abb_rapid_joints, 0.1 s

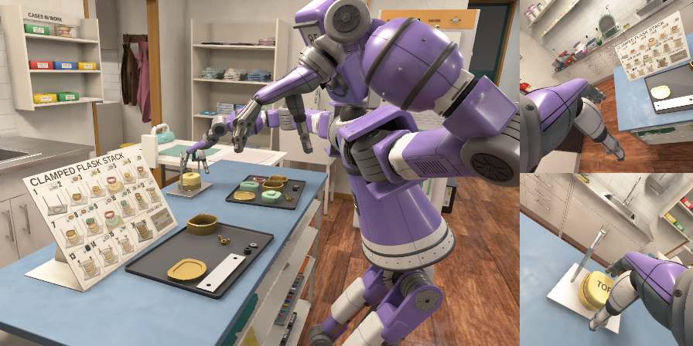R joints 114 66 -102 68 77 -45 29, 601 -507 104, 0 0 -100, 94 -33 0, 96, tips 15 -8 124, 23 103 125, 6 102 125, -10 40 66. L joints 82 114 -14 122 114 -86 23, 300 376 407, 0 0 -100, -100 0 0, 96, tips 15 12 123, 21 -106 124, 4 -106 125, -13 -107 122. Torso joints 450. Base. Camera 321 999 536, 0 -96 -28, -100 -2 4
T_ROB_R: MoveAbsJ [114.3,65.8,-102.2,67.8,77.3,-45.1,29.5], vmax, fine, tool0;
T_ROB_R: g_MoveTo 95.8;
T_ROB_R: Set_thumb [14.9,-8.4,124.1];
T_ROB_R: Set_index [23.5,102.6,125.4];
T_ROB_R: Set_middle [6.0,102.2,125.0];
T_ROB_R: Set_ring [-9.8,40.3,66.1];
T_ROB_L: MoveAbsJ [82.0,114.4,-13.8,121.6,114.0,-85.6,23.4], vmax, fine, tool0;
T_ROB_L: g_MoveTo 96.0;
T_ROB_L: Set_thumb [15.0,12.0,123.1];
T_ROB_L: Set_index [21.1,-105.6,124.2];
T_ROB_L: Set_middle [4.0,-106.2,125.3];
T_ROB_L: Set_ring [-12.6,-106.9,121.5];
Set_torso [450.2];
Set_base [0.0,0.0,0.0];

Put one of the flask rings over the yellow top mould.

T_ROB_R: MoveAbsJ [115.9,74.2,-102.5,85.7,67.8,-49.0,41.5], vmax, fine, tool0;
T_ROB_R: g_MoveTo 95.7;
T_ROB_R: Set_thumb [15.0,-8.5,124.3];
T_ROB_R: Set_index [23.4,102.2,125.4];
T_ROB_R: Set_middle [5.9,102.3,125.0];
T_ROB_R: Set_ring [-9.8,40.3,66.2];
T_ROB_L: MoveAbsJ [81.9,114.4,-13.8,121.6,114.0,-85.6,23.3], vmax, fine, tool0;
